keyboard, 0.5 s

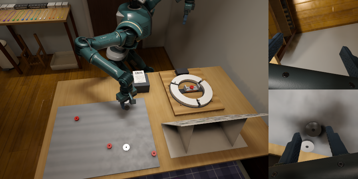R -34 744 520, 0 100 -1, -78 -1 -62, 48. L 395 526 1170, 0 100 0, 27 0 96, 110. Base. Camera 792, 1 76 65, 100 -1 0

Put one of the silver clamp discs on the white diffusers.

R> f23
